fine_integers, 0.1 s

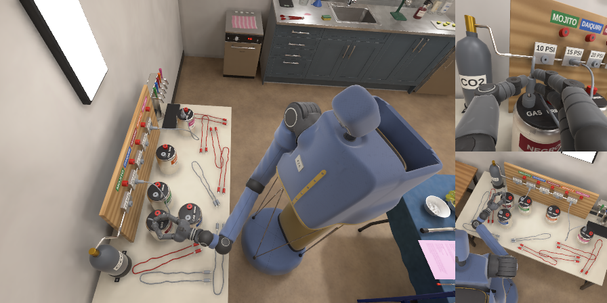R 825 -95 252, 85 -53 3, -53 -84 5, 9, tips 0 -17 176, 15 13 178, -15 16 178. Base. Camera 657 349 1460, -21 -53 -82, -95 29 6
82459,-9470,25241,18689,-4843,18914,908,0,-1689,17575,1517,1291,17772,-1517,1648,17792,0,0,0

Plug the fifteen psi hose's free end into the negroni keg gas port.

82751,-9693,24890,18693,-4826,18934,0,0,664,16434,1517,-553,16988,-1517,-395,16985,-1,-5,-1
